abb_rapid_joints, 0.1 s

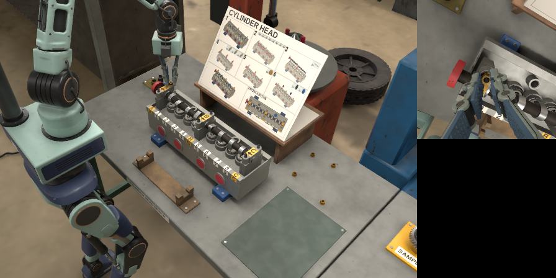R joints -33 23 -35 119 19 44 122, 441 18 214, 0 0 -100, 70 -71 0, 13. Torso joints 427. Base. Camera -246 -980 1120, 46 53 -71, 75 -66 0
MoveAbsJ [-32.9,22.8,-35.4,118.5,18.6,44.1,121.6], vmax, fine, tool0;
g_MoveTo 12.9;
Set_torso [427.4];
Set_base [0.0,0.0,0.0];

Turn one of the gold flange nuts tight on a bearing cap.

MoveAbsJ [-38.3,24.3,-41.7,118.7,22.2,44.6,145.1], vmax, fine, tool0;
g_MoveTo 0.0;
